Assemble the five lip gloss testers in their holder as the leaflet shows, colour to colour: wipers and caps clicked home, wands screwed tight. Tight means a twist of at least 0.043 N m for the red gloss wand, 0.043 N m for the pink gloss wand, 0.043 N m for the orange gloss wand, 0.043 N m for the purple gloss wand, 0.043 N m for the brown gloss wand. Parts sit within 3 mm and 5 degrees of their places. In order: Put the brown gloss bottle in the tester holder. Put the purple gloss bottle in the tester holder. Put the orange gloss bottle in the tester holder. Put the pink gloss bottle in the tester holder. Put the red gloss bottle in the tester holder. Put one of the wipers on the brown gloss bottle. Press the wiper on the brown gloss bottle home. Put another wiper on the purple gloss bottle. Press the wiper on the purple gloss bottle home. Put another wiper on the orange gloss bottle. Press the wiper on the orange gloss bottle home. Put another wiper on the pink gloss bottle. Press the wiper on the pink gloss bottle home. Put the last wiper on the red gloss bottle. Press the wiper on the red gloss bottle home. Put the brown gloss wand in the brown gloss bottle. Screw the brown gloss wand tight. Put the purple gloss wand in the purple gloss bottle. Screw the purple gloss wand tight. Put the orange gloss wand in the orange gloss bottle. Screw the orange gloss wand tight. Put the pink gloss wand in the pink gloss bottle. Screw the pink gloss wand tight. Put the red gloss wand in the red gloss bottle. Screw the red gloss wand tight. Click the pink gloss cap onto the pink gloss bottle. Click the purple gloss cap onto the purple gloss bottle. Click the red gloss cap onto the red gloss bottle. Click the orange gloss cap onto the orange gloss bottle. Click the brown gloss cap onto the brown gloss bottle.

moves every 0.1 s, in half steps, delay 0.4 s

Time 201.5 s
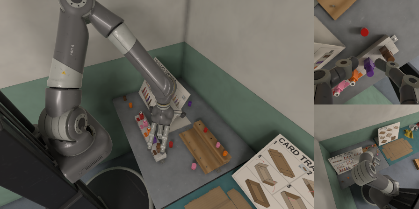C546 R504675371499600494488493401030t500472676i530624657m500526678r470625657e436538396

R597500486500422500500
R597504481500422500500
R596508476501424498500e572522457
R595512470501426498500e572526454
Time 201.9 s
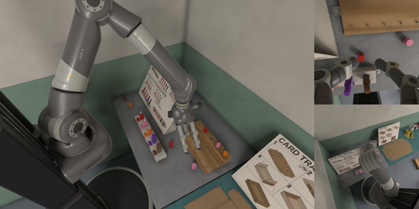C546 R526674369502600494547494412030t500472676i530624657m500526678r470625657e453539389

R594514465501428498500e575528447
R593516455501430498500e574530441
R589518447501436498500e570534439
R580516443501446498500e562534440
